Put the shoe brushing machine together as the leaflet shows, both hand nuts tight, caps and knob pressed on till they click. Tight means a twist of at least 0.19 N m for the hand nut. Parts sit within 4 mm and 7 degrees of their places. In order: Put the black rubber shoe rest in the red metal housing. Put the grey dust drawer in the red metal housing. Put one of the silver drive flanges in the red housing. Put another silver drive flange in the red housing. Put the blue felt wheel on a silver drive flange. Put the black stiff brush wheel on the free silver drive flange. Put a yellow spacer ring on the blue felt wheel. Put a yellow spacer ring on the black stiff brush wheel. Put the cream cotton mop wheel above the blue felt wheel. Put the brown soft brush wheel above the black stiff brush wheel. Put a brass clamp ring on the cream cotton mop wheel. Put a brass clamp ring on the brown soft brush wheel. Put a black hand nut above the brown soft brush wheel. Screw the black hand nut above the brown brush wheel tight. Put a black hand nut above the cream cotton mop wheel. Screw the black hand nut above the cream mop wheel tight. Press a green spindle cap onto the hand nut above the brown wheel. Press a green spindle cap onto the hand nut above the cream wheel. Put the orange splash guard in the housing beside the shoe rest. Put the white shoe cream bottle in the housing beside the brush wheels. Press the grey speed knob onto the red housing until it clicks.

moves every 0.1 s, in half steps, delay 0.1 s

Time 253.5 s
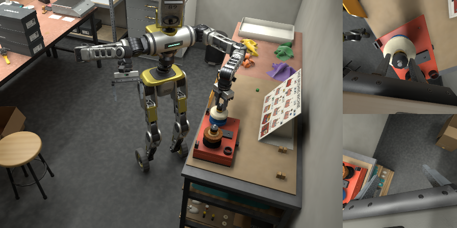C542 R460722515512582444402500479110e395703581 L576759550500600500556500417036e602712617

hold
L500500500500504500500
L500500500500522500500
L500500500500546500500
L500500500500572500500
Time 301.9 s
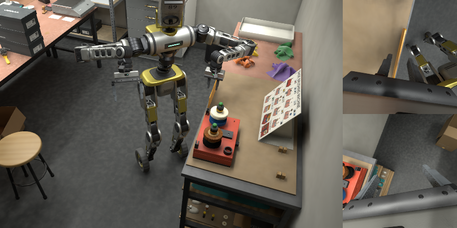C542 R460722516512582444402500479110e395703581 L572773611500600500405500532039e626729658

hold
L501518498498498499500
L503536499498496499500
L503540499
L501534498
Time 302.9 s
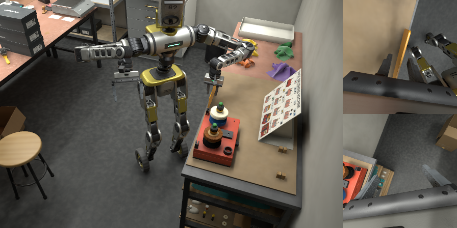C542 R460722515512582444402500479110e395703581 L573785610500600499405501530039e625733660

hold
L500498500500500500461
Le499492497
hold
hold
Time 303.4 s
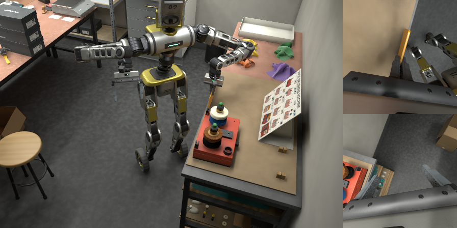C542 R460722515512582444402500479110e395702581 L573784610500600499405501531003e625733660

L500498500
L500484500
L500470500
L500466500
L500468500
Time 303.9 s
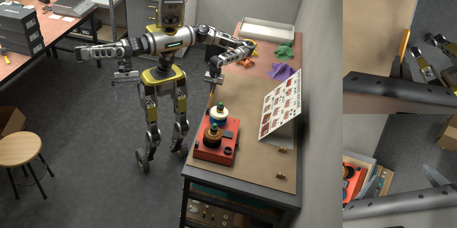C542 R460722515512582444402500479110e395702581 L573780610500600499405501530003e625731660

L500480500
hold
hold
B500500499
B500500492
B500500479
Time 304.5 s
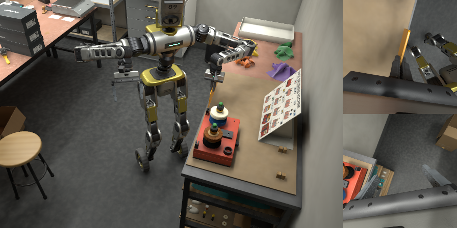C542 R459722516512582444402500480110e395702581 L573777610500600499405501531003e626729659

R497500501 B500500465
L498498499 B500500452
R497500501 B500500441
B500500434
B500500430
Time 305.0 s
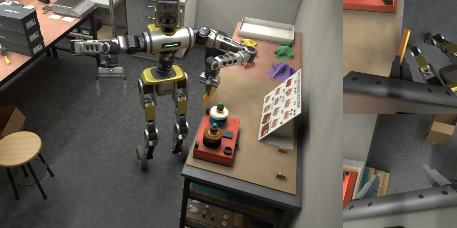C542 R431722526500582443400500499110e381703604 L561777596500600499413500549003e623729634

R499500502 B500500429
B500500431
B500500436
L500500500 B500500444
R501500498 B500500456
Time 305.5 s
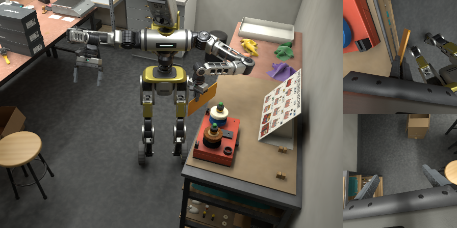C542 R402722546487582444402500522110e372703630 L545777584500600499426501568003e614729609

B500500469
L502500501 B500500483
R504500498
hold
hold
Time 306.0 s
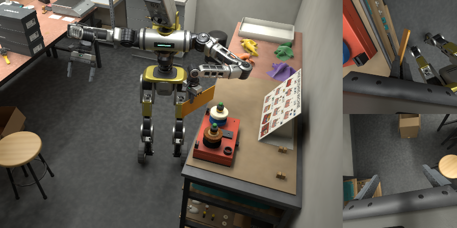C542 R394722553483582445405500530110e370703642 L538777580500600499432501573003e608729597

hold
hold
L503484478500492500500
L507468451501482498500
L512456430501474498500
L512450419501470498500
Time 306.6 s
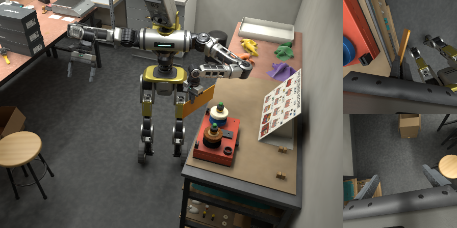C542 R394722553483582445405500530110e370702642 L540773573500600500426500567003e607727595

L513446414500470500500
L513448411500472500500
L511450410500474500500e473466472
L512452409498478499500e472454471
L513456407498480499500e466460469
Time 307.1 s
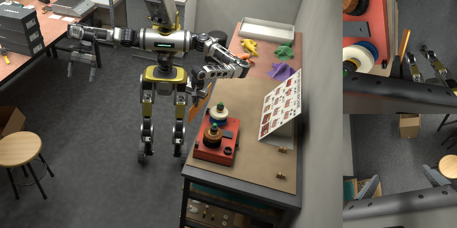C542 R394722553483582445405500530110e370702642 L543758549500600501411500545003e600718588

L514464405498482499500e461466468
L515474404498484499500e458464473
L517488405498486499500e453470473
L515498418498490499500e454488475
L512502440498492499500e464492482
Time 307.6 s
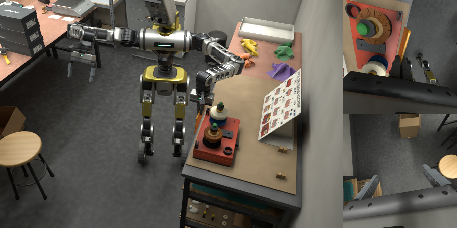C542 R394722553483582445405500530110e370703642 L547752524500600501405500530003e588711579

L507504468e480500491
L502500489e494498498
hold
hold
L500500500
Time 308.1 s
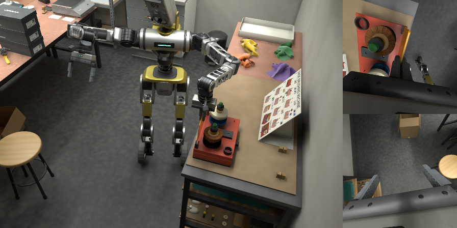C542 R394722553483582445405500530110e370702642 L548752518501600500404501528003e585711578

hold
L501502503507500500500
L502504504517500497500
L502506504521500495500
L501508503515500496500
L502510501507500497500
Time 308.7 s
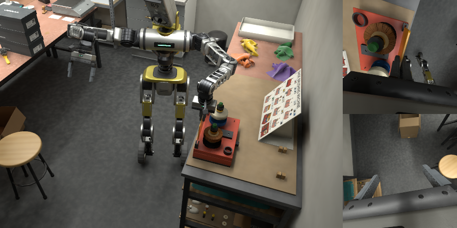C542 R394722553483582445405500530110e370702642 L549753518502600510404500528003e581710576

L503512499504500498500
L503510499504500498500
L500510500
L499510502
L497510501
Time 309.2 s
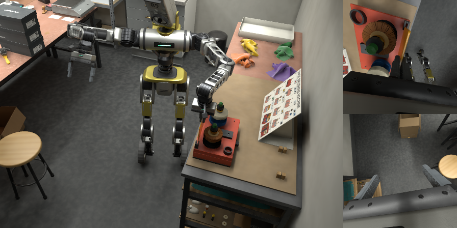C542 R394722553483582445405500530110e370702642 L549755518504599513404500528003e578711575

L494510501
hold
L493510503
L493508503
L493508503
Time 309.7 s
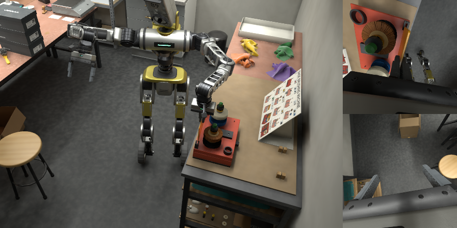C542 R394722553483582445405500530110e370702642 L548755519505599512404501527004e578711575

L493504503
hold
L502498501
L504498501
L503498499
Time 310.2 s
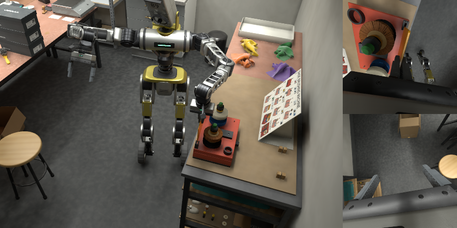C542 R394722553483582445405500530110e370702642 L548757519505599514404501528003e578712575

hold
hold
hold
L501504496502502501500
L503508492
L500510493497502501500
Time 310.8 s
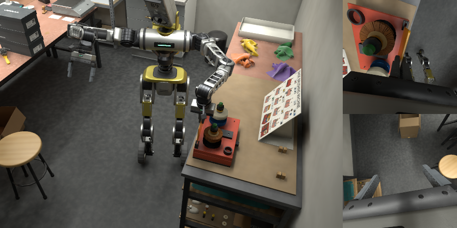C542 R394722553483582445405500530110e370702642 L548757518504599514404499529003e577712575

L501508496494502501500
L503506499494502501500
L502504504494500501500
hold
L499500502500498500500
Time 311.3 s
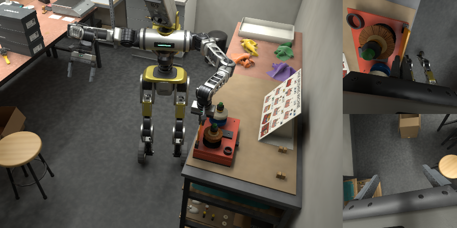C542 R394722553483582445405500530110e370702642 L548759518503600509404500529003e580713576

L497500501500496500500
hold
L499498502500498500500
L499498502500496500500
L497500501502496501500
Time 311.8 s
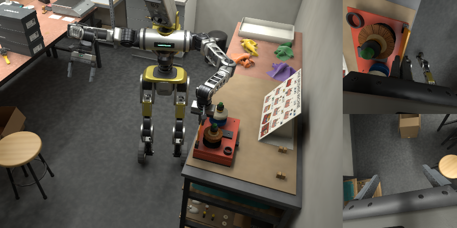C542 R394722553483582445405500530110e370702642 L548759518503600509404500528003e581713576

L497500501502496501500
L500498500502498501500
L500498500502500501500
hold
L500500500500500500500
